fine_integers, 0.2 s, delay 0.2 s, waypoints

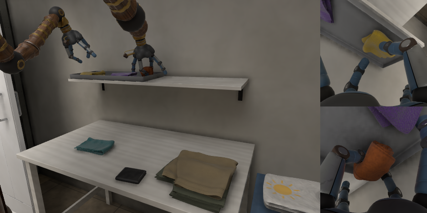R 956 67 417, 36 -1 -93, 93 -1 36, 24, tips 0 -24 176, 116 0 177, 0 20 175, -116 0 177. L 805 453 515, 45 -12 -89, -85 23 -47, 40, tips 0 30 179, 146 0 157, 0 -30 179, -146 0 157. Base. Camera -216 -629 545, 85 45 -25, 46 -89 -3
95632,6707,41717,20291,20059,3643,2400,0,-2364,17633,11561,16,17685,2,1996,17531,-11596,-23,17686,80483,45344,51550,-16962,22239,-5490,4017,0,3019,17923,14602,-3,15724,-17,-2958,17914,-14623,-5,15741,0,0,0

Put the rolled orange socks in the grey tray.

95790,6686,41713,20306,20116,3649,2124,0,-2276,17601,11548,16,17716,-21,1936,17420,-11564,-23,17700,80474,45349,51588,-16818,22396,-5466,4013,0,3069,17872,14597,-3,15729,-21,-2946,17917,-14637,-5,15743,-9,31,1
